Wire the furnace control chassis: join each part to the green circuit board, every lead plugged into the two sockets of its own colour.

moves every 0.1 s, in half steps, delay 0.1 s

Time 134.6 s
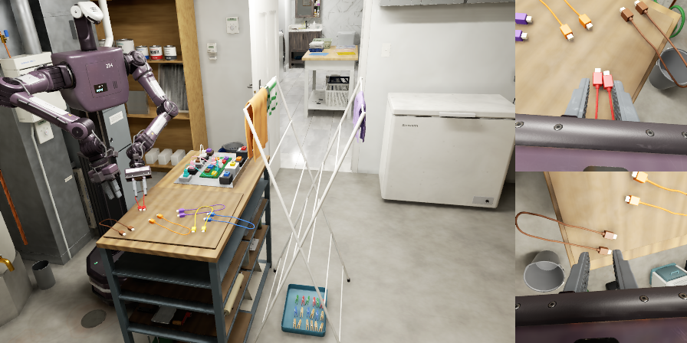C525 R350675568526596490593472475029e268568582 L361695606520569430404500473029e371633730

R499498504
L499498504499500499500
hold
hold
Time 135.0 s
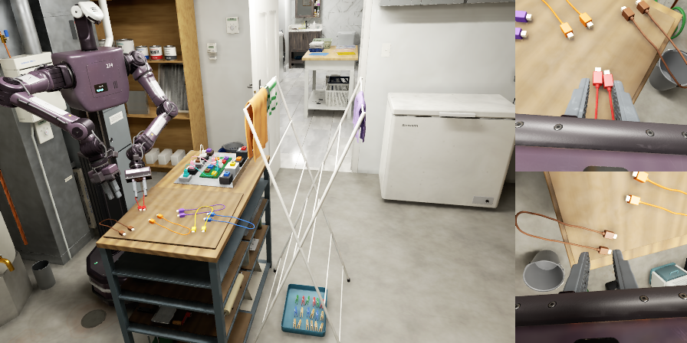C525 R350675569526596489593472475029e268568582 L361695606520568430404501473029e371633730

R500498503
hold
R501498504
R504498507 L503498506
hold
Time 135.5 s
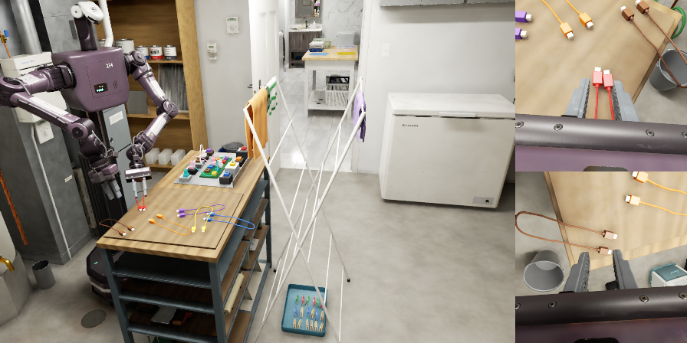C525 R350675569526596490593472475029e268568582 L361695606520568430404501473029e371633730

hold
hold
B502497501
B507487503
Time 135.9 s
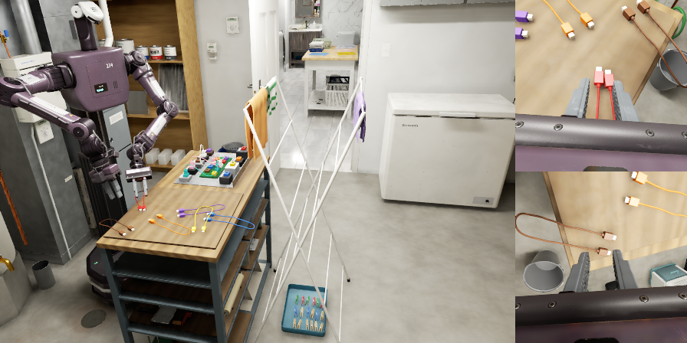C525 R351675569526596489593472475029e269568582 L361695606520568430404501473029e371633730

L500498500 B514474505
B520464507
B523458508
B523457508
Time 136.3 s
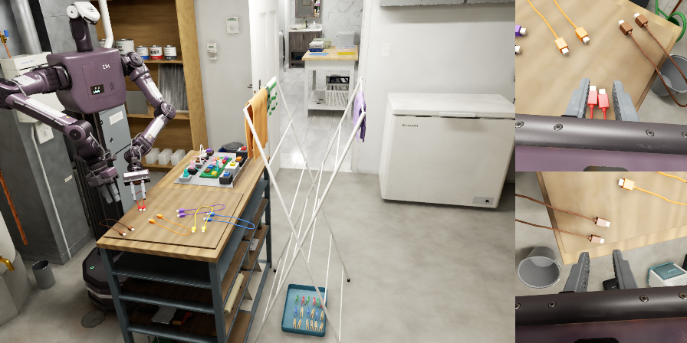C525 R352675554526596490593472477029e270568565 L362695591522568430404501471029e368633715

B520462507
B515472506
L500494514499500501500 B508485504
hold
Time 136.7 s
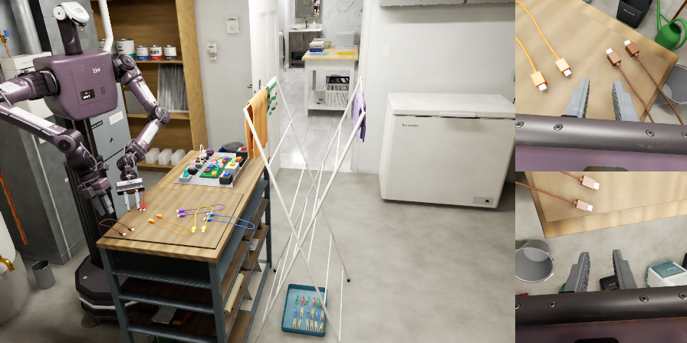C525 R352675539527596491594472479029e270568550 L361695577523569431405501469029e367633703

hold
hold
hold
hold
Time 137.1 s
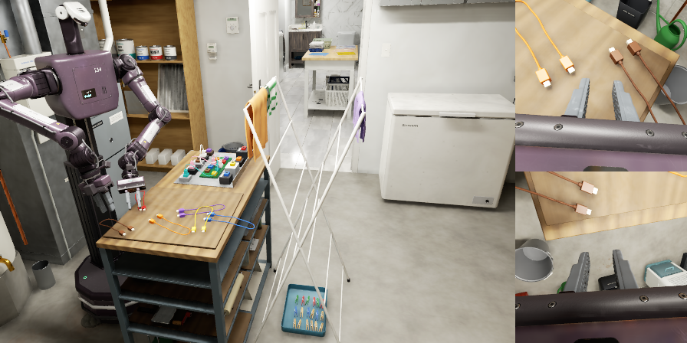C525 R353674542527596490594472479029e270568551 L362695580523568431405500469029e367633703

L499500496
hold
hold
hold
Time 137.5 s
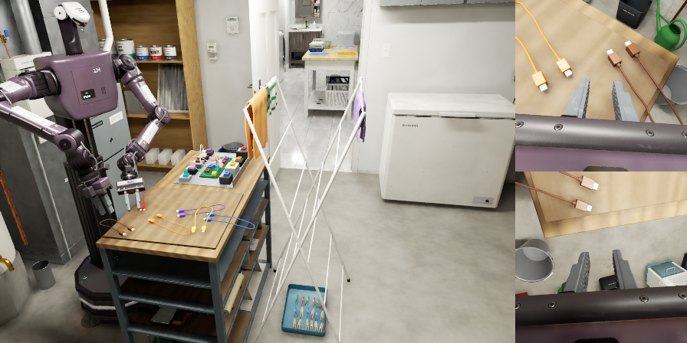C525 R352675541527596491594472479029e270568551 L362695578523569431405500469029e366633703

hold
R501498507 L502482516507500504500
R506498511 L503468531516500510500
R512496520 L509466554527500512500
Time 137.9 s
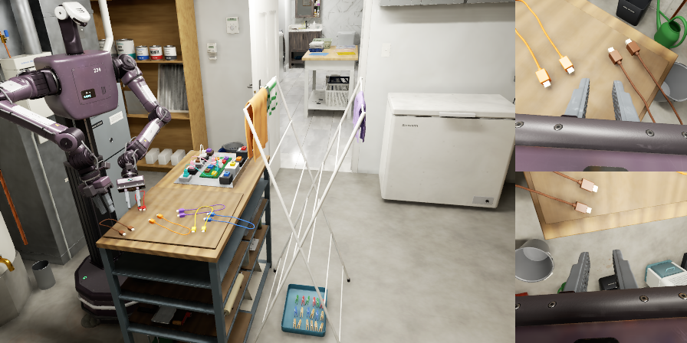C525 R353675542527596491594472479029e271568551 L362691582520573435405499469029e367633705

R513494527 L512472571540500514500
R513494527 L515492573543500511500
R510496521 L509516562538500507500
R506498511 L505532538526500505500
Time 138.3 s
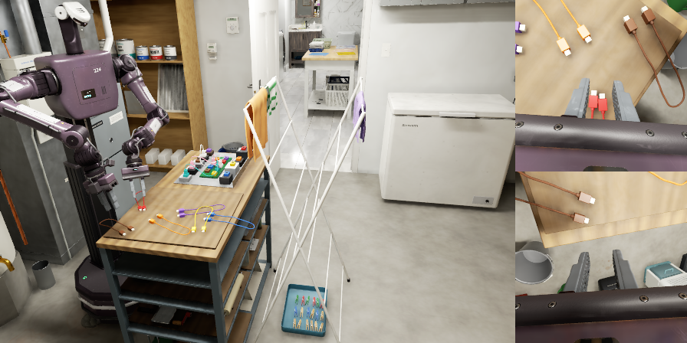C525 R356674547527596490594472479029e273568551 L364690596513590458405500469029e361637706

R501498504 L502536516511500503500
L501524507
hold
hold
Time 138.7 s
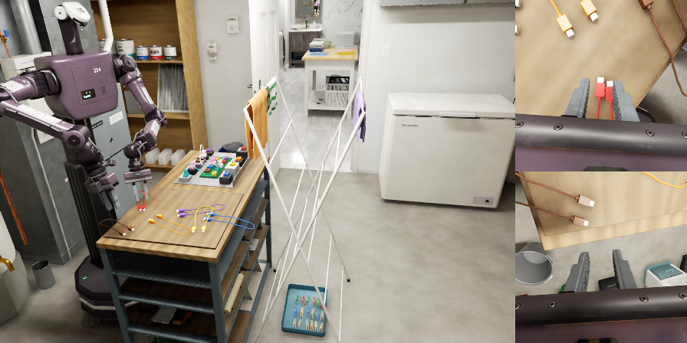C525 R356674547527596491594472479029e274568551 L365695598512592463405500469029e361637705

R499498504
L499498501
hold
R497498500 L497498500
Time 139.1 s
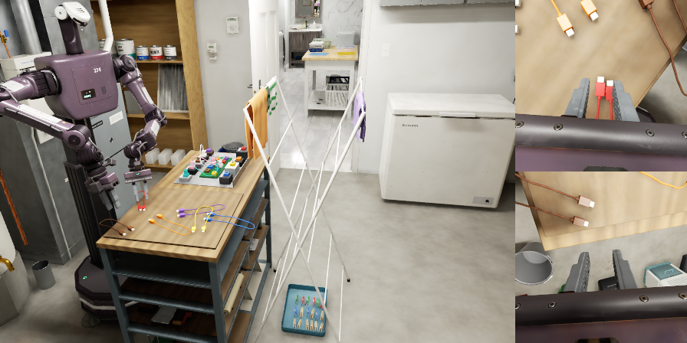C525 R356674547527596491594472479029e274568551 L365695598512592463405500469029e361637705

R496498501 L497498500
hold
hold
hold
L501510499500500500489
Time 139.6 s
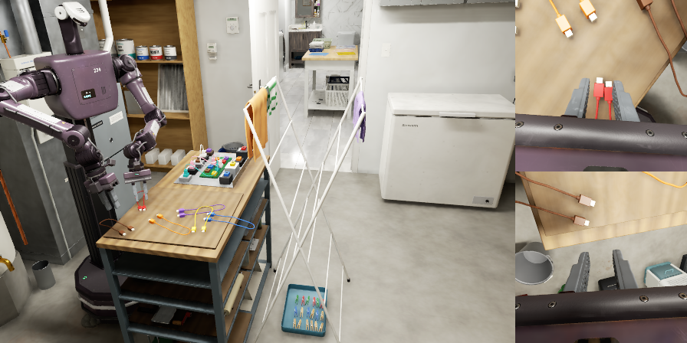C525 R356674547527596491594472479029e273568551 L364695597512592463405500469029e360637705

L501522496
L503528494e508490483
L503528494e508490480
L503528494500500500500
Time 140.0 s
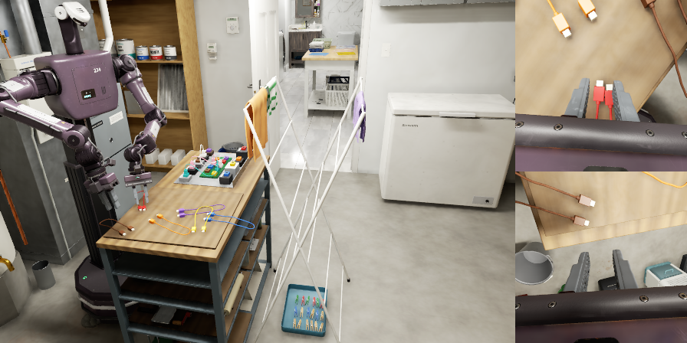C525 R356674547527596491594472479029e273568551 L365699596512592463405500469024e361636703

L503524494
L503518497
L500512500
L500508503
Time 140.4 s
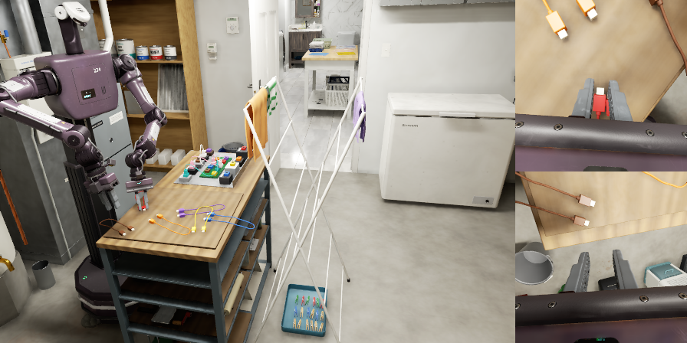C525 R356674547527596491594472479029e273568551 L366705594512592463405500469018e362635701

hold
hold
L499496501500500500482
hold
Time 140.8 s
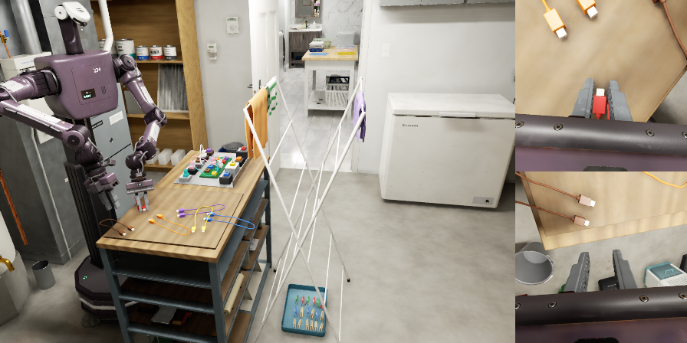C525 R356674547527596491594472479029e273568551 L366706594512592463405500469018e362635700

L500498503
hold
hold
hold
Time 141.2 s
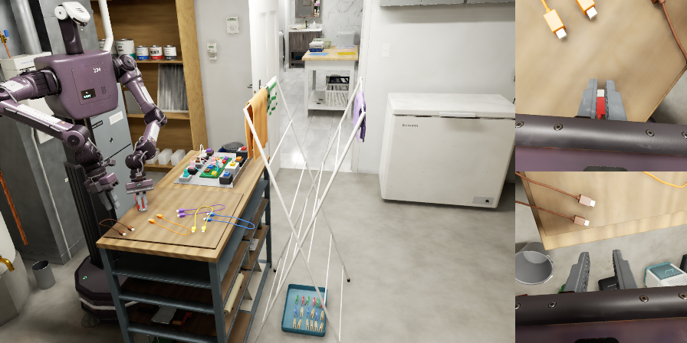C525 R356674547527596491594472479029e273568551 L366706594512592463405500469009e362635700

L500498503
L506488506
L514478508
L526486511
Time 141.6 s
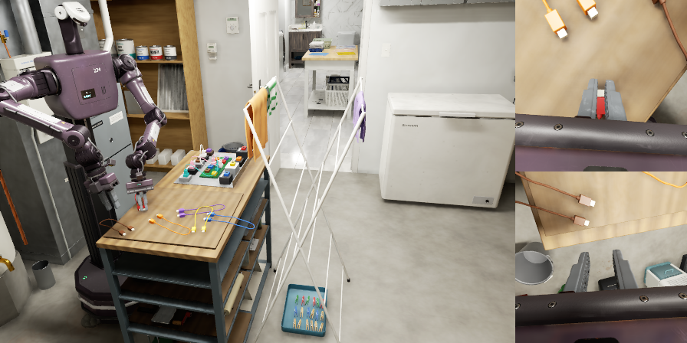C525 R356674547527596491594472479029e273568551 L367704594512592463405500469009e362635701

L534500514
L528510511
L514514506500500500510
L504510504500500500509
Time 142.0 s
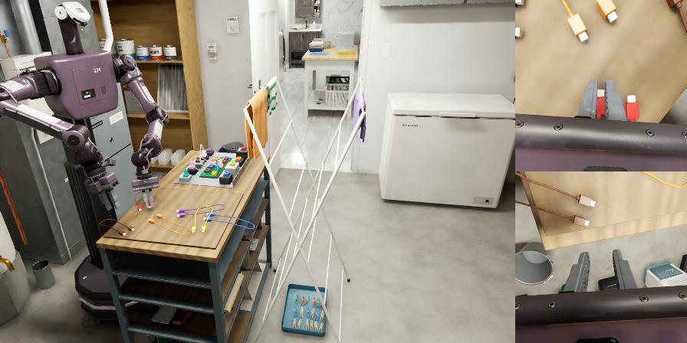C525 R356674547527596491594472479029e273568551 L373705596512592463405500469009e364634702

hold
hold
hold
hold
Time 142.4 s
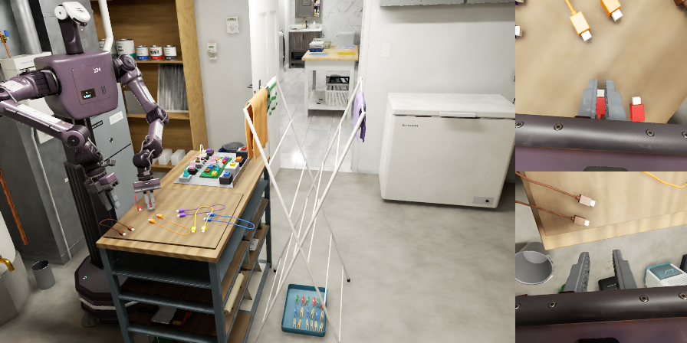C525 R356674547527596491594472479029e273568551 L373706596512592463405500469016e364634702

L500496503
L499486504
L497476506
L497464511
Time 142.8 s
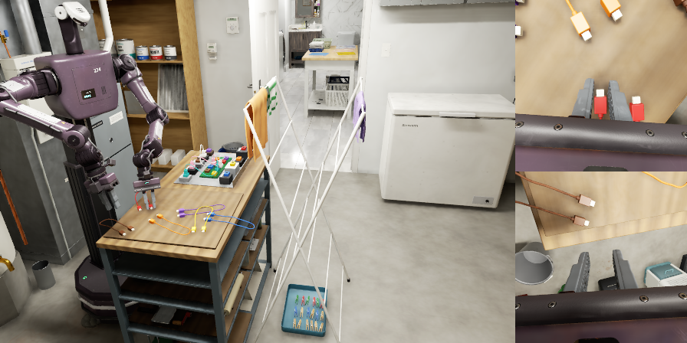C525 R356674547527596491594472479029e273568551 L373705597512592463405500469018e364634703

L497458514
L496462516
L494472511
L497484506
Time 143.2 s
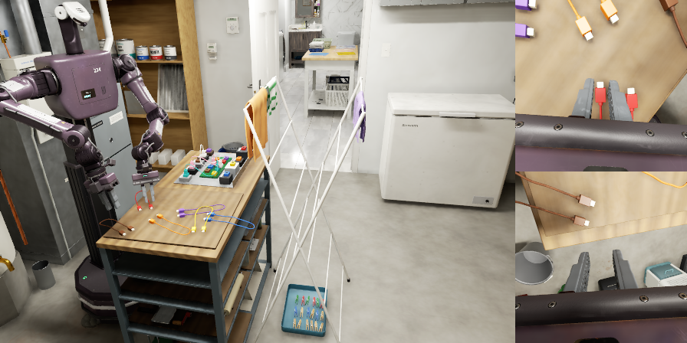C525 R356674547527596491594472479029e273568551 L372696599512592463405500469018e363636706

L499494504
hold
hold
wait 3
L500498506
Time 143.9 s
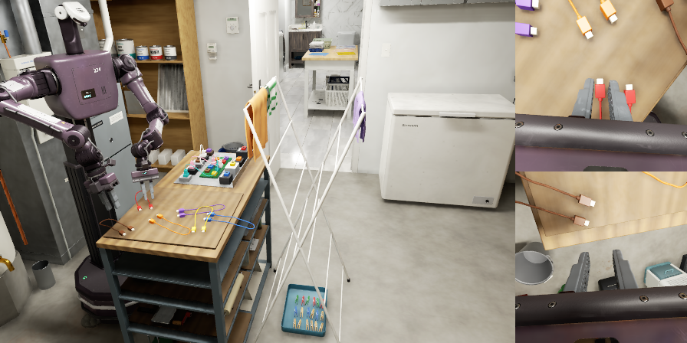C525 R356674547527596491594472479029e273568551 L372695600512592463405500469018e363636706

hold
hold
hold
R496492504503516497500 L497490506497498500511
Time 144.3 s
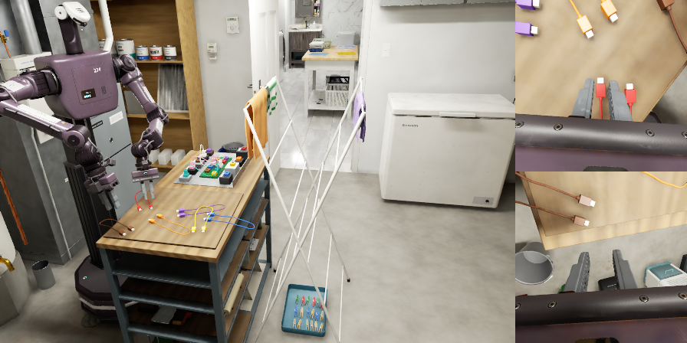C525 R356674547527596491594472479029e273568551 L372695600512592463405500469018e363636706

R492486506506532494500 L494480509494496500500
R490488507506546491500 L494478511493494499500
R489492509507556490500 L493480513491494497500
R489498511510560490500 L493486513489496497500
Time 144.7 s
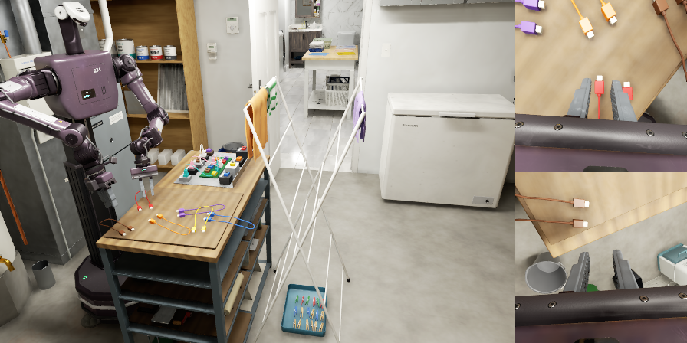C525 R354672548528595487583469453029e270569551 L371691601514591460406499466029e363636709

R489502511511560489500 L494488511490496499500
R490502510511560486500 L494490511490496499500
R490502510511558486500 L496490510490496499500
R489502509511558486500 L494490511491496497500
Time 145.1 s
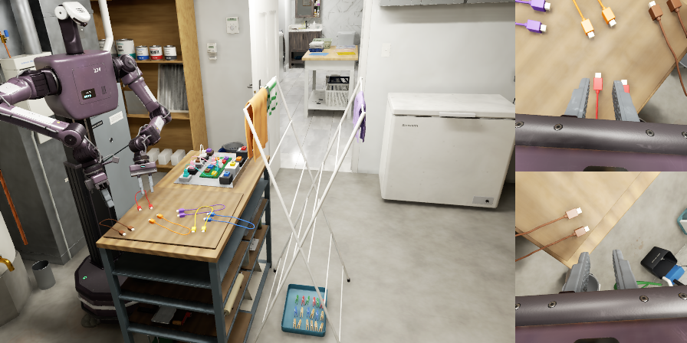C525 R352673549530594482550468419029e266572551 L370689603517587454407498463029e364636716

R489504511511558486500e496506499 L494490511490496496500
R489506511511560486500 L496492510490498496500
R492504511511558483500 L499494510491498497500
R490506510511558483500 L497494509491498497500
